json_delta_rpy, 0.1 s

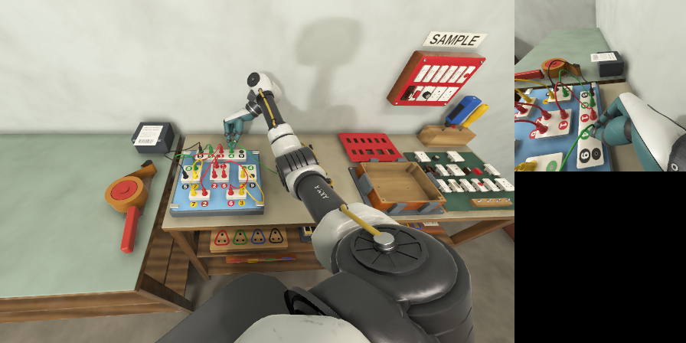R 570 -330 82, -36 45 -82, 85 51 -9, 0, tips 19 35 126, 17 51 125, 7 44 66, -10 42 59, -21 41 53. Base. Head -38 46. Camera 94 -53 578, 48 -42 -77, -61 -79 5

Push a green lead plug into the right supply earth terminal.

{"arm": {"position": {"x": 0.2, "y": 0.0, "z": 1.7}}}
